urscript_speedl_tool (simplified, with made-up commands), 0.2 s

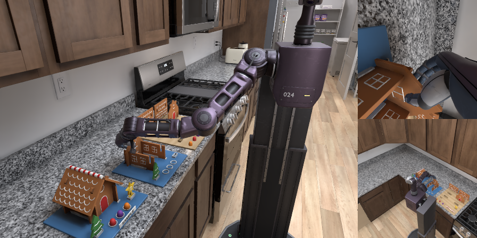R -224 538 920, 27 73 63, -96 15 23, 28, tips 12 19 105, 17 60 105, 3 60 105, -11 60 102, -23 62 92. Base. Camera 1544, -1 41 91, 100 1 0

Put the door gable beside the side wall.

speedl(in_tool([-0.011, 0.000, -0.064, 0.00, 0.00, 0.00]), a=5)
rq_move(164)
set_thumb([0.000, 0.000, 0.000])
set_index([0.000, 0.000, 0.000])
set_middle([0.000, 0.000, 0.000])
set_ring([0.000, 0.000, 0.000])
set_little([0.000, 0.000, 0.000])
set_base([0.000, 0.000, 0.00])
